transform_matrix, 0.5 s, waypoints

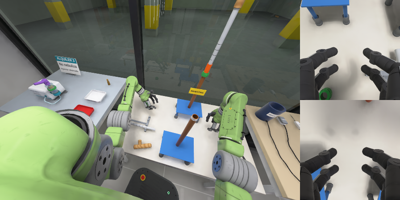R 569 -206 837, 0 0 -100, -97 -23 0, 46, tips 19 -31 147, 18 31 147, -18 31 147, -18 -31 147. L 577 217 823, 10 -64 -76, -99 -12 -3, 46, tips 19 31 146, 18 -31 147, -18 -31 147, -18 31 147. Base. Camera 105 34 1457, 60 28 -75, 42 -91 0
right matrix: 0.226 -0.974 -0.002 0.569 -0.974 -0.226 0.000 -0.206 -0.001 0.002 -1.000 0.837; gripper: 0.046; thumb: 0.019 -0.031 0.147; index: 0.018 0.031 0.147; middle: -0.018 0.031 0.147; ring: -0.018 -0.031 0.147
left matrix: 0.072 -0.993 0.098 0.577 -0.759 -0.118 -0.640 0.217 0.647 -0.029 -0.762 0.823; gripper: 0.046; thumb: 0.019 0.031 0.146; index: 0.018 -0.031 0.147; middle: -0.018 -0.031 0.147; ring: -0.018 0.031 0.147
base: 0.000 0.000 0.000

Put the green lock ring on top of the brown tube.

right matrix: 0.225 -0.974 -0.004 0.569 -0.974 -0.225 0.001 -0.206 -0.001 0.004 -1.000 0.837; index: 0.018 0.030 0.146; middle: -0.018 0.031 0.146; ring: -0.018 -0.031 0.146
left matrix: 0.070 -0.998 0.003 0.637 -0.996 -0.070 -0.046 0.302 0.046 0.000 -0.999 0.768
